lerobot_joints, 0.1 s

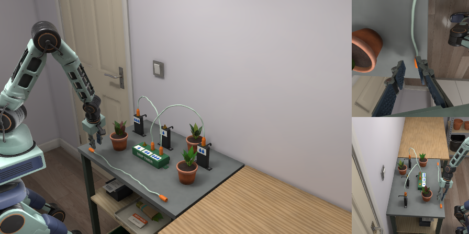R joints 42 28 28 136 34 18 28, 390 11 68, 16 36 -92, -96 -18 -24, 29. Torso joints 341. Camera -211 -1222 827, 62 66 -42, 73 -68 0
{"j1.pos": 41.7, "j2.pos": 28.2, "j3.pos": 28.4, "j4.pos": 136.4, "j5.pos": 33.9, "j6.pos": 18.0, "j7.pos": 28.2, "grip.pos": 21, "t1.pos": 340.9}

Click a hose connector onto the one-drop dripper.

{"j1.pos": 40.2, "j2.pos": 31.8, "j3.pos": 26.7, "j4.pos": 134.1, "j5.pos": 35.1, "j6.pos": 22.6, "j7.pos": 31.9, "grip.pos": 21, "t1.pos": 340.9}
